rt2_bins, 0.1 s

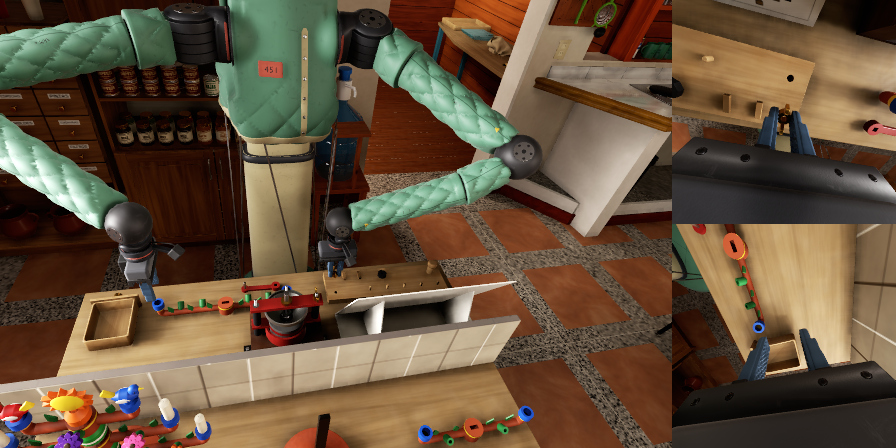R 560 -373 212, 0 0 -100, 100 0 0, 43. L 442 118 67, 0 -1 -100, -3 -100 1, 17. Base. Camera 1236 -126 975, -73 21 -65, 21 97 9

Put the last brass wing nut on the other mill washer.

0 128 128 128 128 128 128 156 136 117 142 128 128 131 235 128 128 128
